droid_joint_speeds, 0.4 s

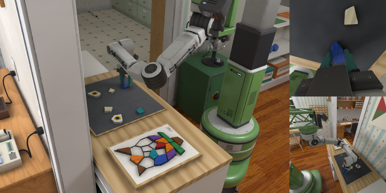R joints -20 65 96 111 -64 -94 -125, 616 -251 29, 0 0 -100, 54 -84 0, 40. Torso joints 447. Base. Camera 1259 920 818, -46 -70 -55, -84 54 3

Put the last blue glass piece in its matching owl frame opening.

[-0.15, 0.14, -0.09, 0.14, -0.20, -0.07, 0.11, 0.64, 0.000, 0.000, 0.000, 0.000]
